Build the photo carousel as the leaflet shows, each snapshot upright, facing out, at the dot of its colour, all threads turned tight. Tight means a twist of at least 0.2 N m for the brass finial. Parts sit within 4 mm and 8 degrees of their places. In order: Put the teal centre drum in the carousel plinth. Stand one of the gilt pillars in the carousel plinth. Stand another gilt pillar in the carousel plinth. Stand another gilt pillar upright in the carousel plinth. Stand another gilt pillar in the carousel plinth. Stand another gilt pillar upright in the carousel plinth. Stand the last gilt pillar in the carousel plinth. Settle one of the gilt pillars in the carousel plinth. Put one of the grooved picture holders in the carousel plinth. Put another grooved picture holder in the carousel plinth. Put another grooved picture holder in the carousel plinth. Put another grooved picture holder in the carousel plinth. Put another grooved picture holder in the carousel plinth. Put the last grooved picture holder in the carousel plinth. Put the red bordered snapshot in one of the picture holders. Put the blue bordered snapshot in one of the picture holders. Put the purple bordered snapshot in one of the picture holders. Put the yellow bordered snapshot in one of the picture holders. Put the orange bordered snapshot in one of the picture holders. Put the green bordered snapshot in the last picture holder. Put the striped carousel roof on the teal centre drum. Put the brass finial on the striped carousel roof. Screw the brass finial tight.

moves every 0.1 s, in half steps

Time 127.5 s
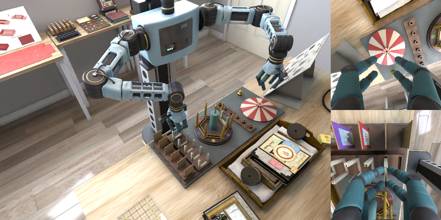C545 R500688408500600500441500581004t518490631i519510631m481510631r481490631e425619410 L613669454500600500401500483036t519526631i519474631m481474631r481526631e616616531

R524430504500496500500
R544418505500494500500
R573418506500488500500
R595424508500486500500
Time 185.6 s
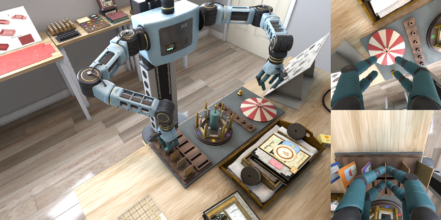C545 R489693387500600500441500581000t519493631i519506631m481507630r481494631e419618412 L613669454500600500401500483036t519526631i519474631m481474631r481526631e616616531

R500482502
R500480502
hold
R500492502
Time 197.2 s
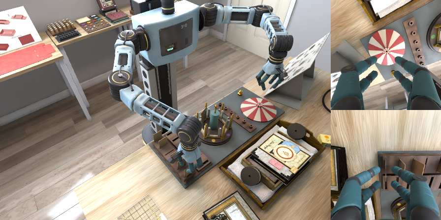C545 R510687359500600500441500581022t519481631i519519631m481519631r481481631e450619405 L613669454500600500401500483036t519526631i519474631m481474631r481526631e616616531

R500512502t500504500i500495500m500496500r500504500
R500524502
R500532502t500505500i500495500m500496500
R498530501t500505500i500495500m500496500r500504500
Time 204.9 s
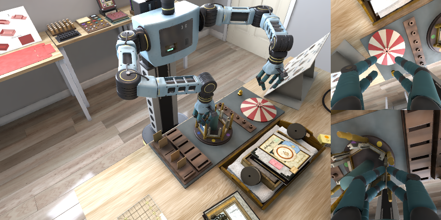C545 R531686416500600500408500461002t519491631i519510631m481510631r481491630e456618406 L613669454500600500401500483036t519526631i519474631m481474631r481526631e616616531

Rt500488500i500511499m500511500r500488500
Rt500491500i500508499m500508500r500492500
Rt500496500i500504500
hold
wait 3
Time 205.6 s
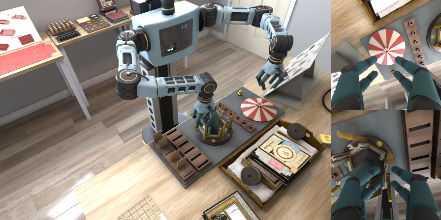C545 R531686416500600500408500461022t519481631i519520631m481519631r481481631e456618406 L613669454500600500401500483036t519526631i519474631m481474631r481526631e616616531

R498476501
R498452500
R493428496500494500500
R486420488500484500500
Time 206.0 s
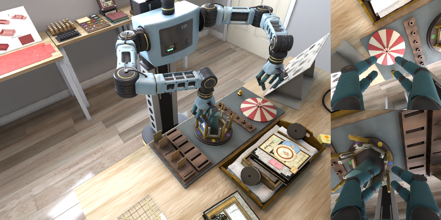C545 R531678416500600500409500459022t519481631i519520631m481519631r481481631e455616405 L613669454500600500401500483036t519526631i519474631m481474631r481526631e616616531

R473436475500462500500
R459460457500440502500
R445492441500422502500e449490499
R435512432500410502500
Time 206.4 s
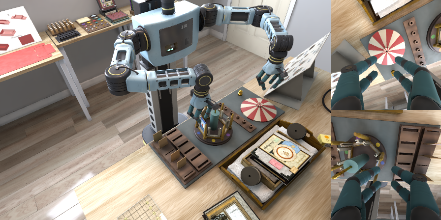C545 R524672408500600500428500430022t519481631i519520631m481519631r481481631e449612405 L613669454500600500401500483036t519526631i519474631m481474631r481526631e616616531

R431524429500404500500
R429530428500400500500
R432530427500400500500
R432532427500400500500
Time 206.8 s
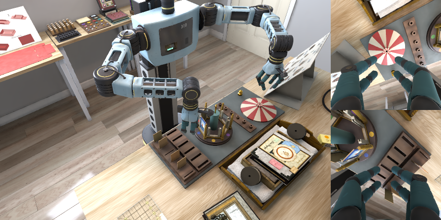C545 R512677396500600500478500402022t519481631i519520631m481519631r481481631e438614406 L613669454500600500401500483036t519526631i519474631m481474631r481526631e616616531

R432530427500400500500
R431530429498402500500
R433528431498406501500
R440528437498412501500
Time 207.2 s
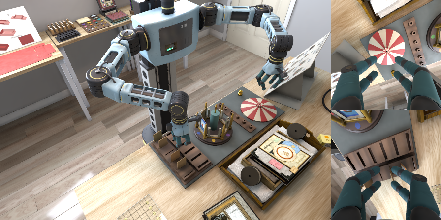C545 R501682383500600500534500406022t519481631i519520631m481519631r481481631e430615408 L613669454500600500401500483036t519526631i519474631m481474631r481526631e616616531

R453528451500432502500
R469530469500454500500
R483520485500476500500
R493510494
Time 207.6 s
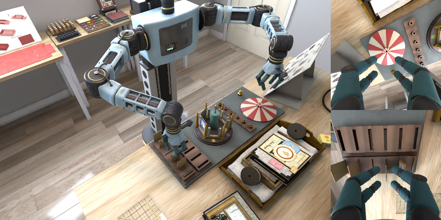C545 R496687378500600501558501419022t519481631i519520631m481519631r481481631e427617409 L613669454500600500401500483036t519526631i519474631m481474631r481526631e616616531

hold
hold
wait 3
R499512504t500504500i500495499m500495500r500504500
R501524504i500495499
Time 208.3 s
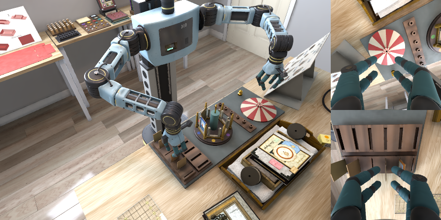C545 R496687377500600500559500419021t519481631i519519631m481518631r481482631e428617409 L613669454500600500401500483036t519526631i519474631m481474631r481526631e616616531

R501532504t500504500i500495500
R500530502t500504500i500496500m500495500r500504500
R498520501t500504500i500496500m500495500
R498510501t500504500i500496500r500504500
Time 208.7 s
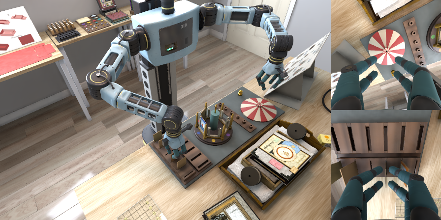C545 R496693378500600501559501419010t519487631i519513631m481512631r481486631e428619408 L613669454500600500401500483036t519526631i519474631m481474631r481526631e616616531

Rt500504500i500496500m500495500r500504500
Rt500504500i500496500m500495500
Rt500504500i500496500m500495500r500504500
Rt500504500i500496500m500496500r500504500
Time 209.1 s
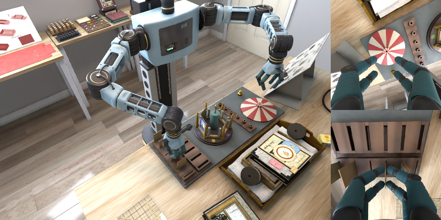C545 R496693378500600500559500419001t519491631i519509631m481507631r481490631e428619409 L613669454500600500401500483036t519526631i519474631m481474631r481526631e616616531

Rt500499500i500496500m500501500
Rt500501500i500498500m500499499r500499500
Rt500505498i500493497m500491496r500506497
Rt500511495i500487493m500484492r500513493
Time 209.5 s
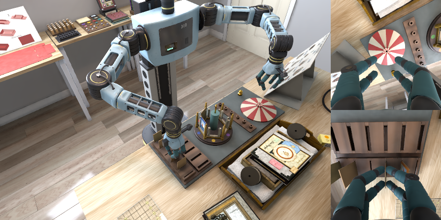C545 R496693378500600500559500419000t519492631i519507631m481507631r481491631e428619409 L613669454500600500401500483036t519526631i519474631m481474631r481526631e616616531

R500494502t500513494i500482490m500480490r500519491
R500488502t500512494r500517491
R500482502e498488500
R499482504
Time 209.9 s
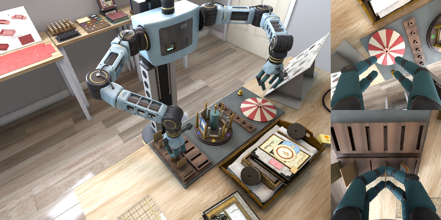C545 R496692378500600500559500419000t519493630i519506630m481505631r481493630e428618408 L613669454500600500401500483036t519526631i519474631m481474631r481526631e616616531

R498486501
hold
hold
R500498502
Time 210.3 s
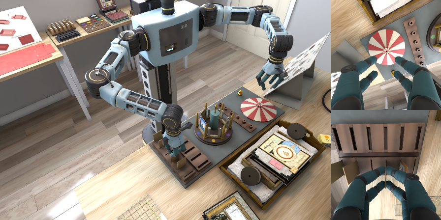C545 R496690378500600500559500419000t519493630i519506630m481505631r481493630e428617408 L613669454500600500401500483036t519526631i519474631m481474631r481526631e616616531

hold
hold
R499478504500502500500
R505458505500508500500
R519446513498526500500
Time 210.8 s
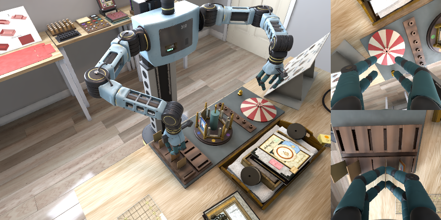C545 R497686378500600500556500417000t519493630i519506630m481505631r481493630e428617408 L613669454500600500401500483036t519526631i519474631m481474631r481526631e616616531

R535450523500548500500
R556452533500572500500
R566452540500588500500
R572450543500596500500
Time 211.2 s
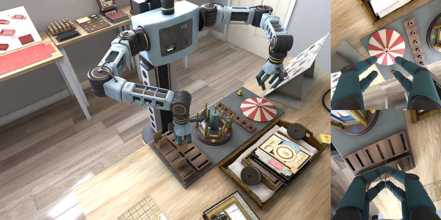C545 R506678383500600500518500402000t519493630i519506630m481505631r481493630e432614407 L613669454500600500401500483036t519526631i519474631m481474631r481526631e616616531

R573448545500598500500
R573450545500598500500e560480491
R574450543500598500500e568474493
R574450543500600500500
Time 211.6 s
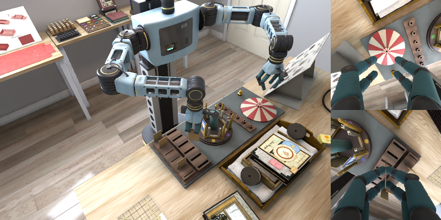C545 R519669390499600500461500408000t519493630i519506630m481505631r481493630e442611405 L613669454500600500401500483036t519526631i519474631m481474631r481526631e616615531

R574450543500600500500
R573452545500600498500
R571460545500598498500
R571468545500598500500
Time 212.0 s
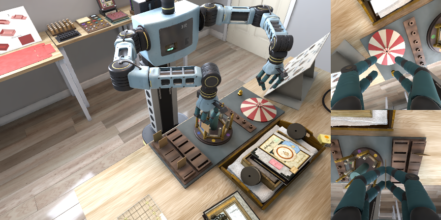C545 R531662398500600500417500445000t519493630i519506630m481505631r481493630e453607405 L613669454500600500401500483036t519526631i519474631m481474631r481526631e616616531

R572472543498598500500
R574474543498600500500
R573474545498600500500
R571474545500600498500
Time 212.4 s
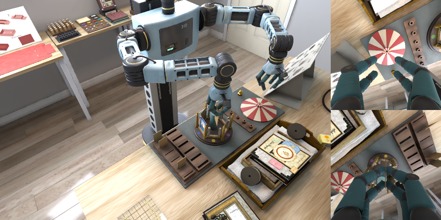C545 R544658405499600500400499500000t519493630i519506630m481505631r481493630e466605408 L613669454500600500401500483036t519526631i519474631m481474631r481526631e616616531

R569478544500598498500
R566494540500592498500
R559514536498582500500
R543546527498560500500
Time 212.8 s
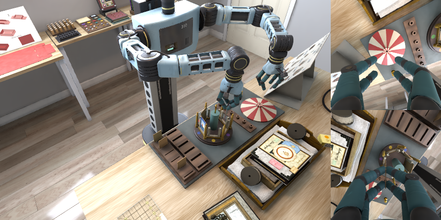C545 R556657412499600500414499550000t519493630i519506630m481505631r481493630e478604412 L613669454500600500401500483036t519526631i519474631m481474631r481526631e616616531

R524568519498538500500
R508574508500518498500
R500564502
R498540501
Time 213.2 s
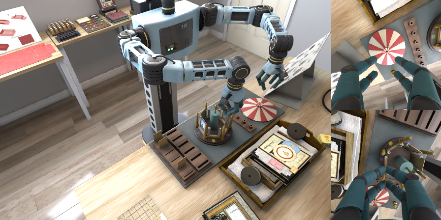C545 R558669413499600500420499561000t519493630i519506630m481505631r481493630e481609413 L613669454500600500401500483036t519526631i519474631m481474631r481526631e616616531

R498520501
R498504501
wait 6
R496498499
hold
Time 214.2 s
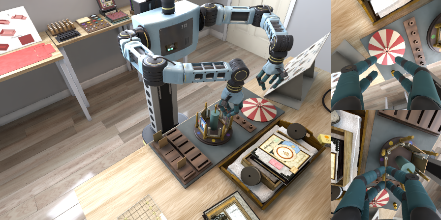C545 R558671413500600500420500560000t519493630i519506630m481505631r481493630e481610413 L613669454500600500401500483036t519526631i519474631m481474631r481526631e616616531

hold
R496500501
hold
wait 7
R496498501500498500500
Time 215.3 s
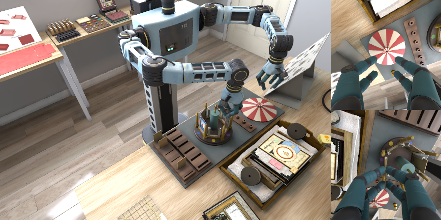C545 R558671413500600500420500560000t519493630i519506630m481505631r481493630e481610413 L613669454500600500401500483036t519526631i519474631m481474631r481526631e616616531

R493500502
hold
R494502500500498500500
R496504501
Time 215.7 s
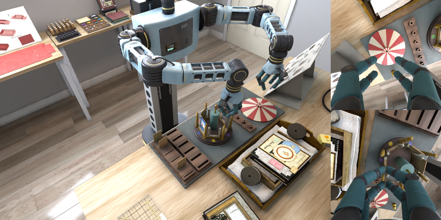C545 R557671413500600500419500559000t519493630i519506630m481505631r481493630e481610413 L613669454500600500401500483036t519526631i519474631m481474631r481526631e616616531

R496506501
R498508501
R498508501
hold
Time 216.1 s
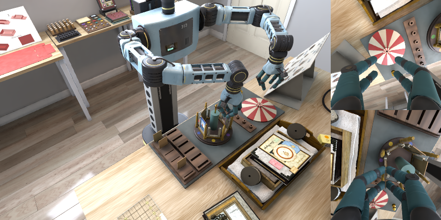C545 R557672413500600500419499559000t519493630i519506630m481505631r481493630e481611413 L613669454500600500401500483036t519526631i519474631m481474631r481526631e616616531

hold
hold
R498520501
R496540499
R496558499
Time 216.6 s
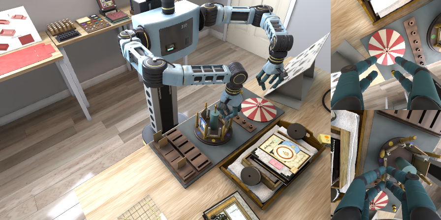C545 R557676413500600500419499559000t519493630i519506630m481505631r481493630e481612413 L613669454500600500401500483036t519526631i519474631m481474631r481526631e616616531

R496562499
R498554501
R498538501
R498520501
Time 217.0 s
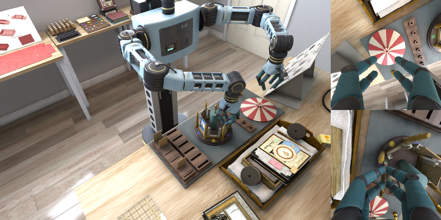C545 R557685413499600501419499559000t519493630i519506630m481505631r481493630e482617414 L613669454500600500401500483036t519526631i519474631m481474631r481526631e616616531

hold
hold
hold
Rt500508497i500487493m500487494r500513494
Rt500503499i500495498m500495498r500505498
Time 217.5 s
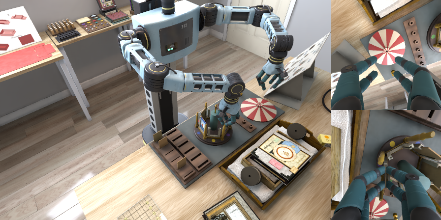C545 R557686413500600500419499559000t519493630i519506630m481505631r481493630e482617414 L613669454500600500401500483036t519526631i519474631m481474631r481526631e616616531

Rt500499500i500501500m500501500r500499500
Rt500497500i500503500m500503500r500497500
Rt500495500i500505500m500505500r500495500
Rt500488500i500512500m500513499r500488500
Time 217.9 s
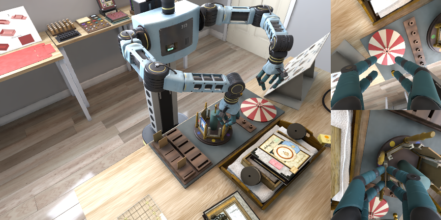C545 R557686413500600500419499559002t519490631i519509631m481508631r481490630e482617414 L613669454500600500401500483036t519526631i519474631m481474631r481526631e616616531

Rt500490500i500510500m500511500r500491500
Rt500494500
Ri500503500r500498500
Rm500501500
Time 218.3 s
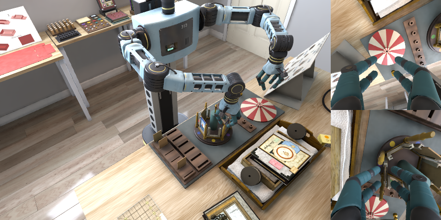C545 R557686413500600500419499559021t519481631i519519631m481519631r481481630e482617414 L613669454500600500401500483036t519526631i519474631m481474631r481526631e616616531

hold
hold
R498478501
R498454501
R496420501
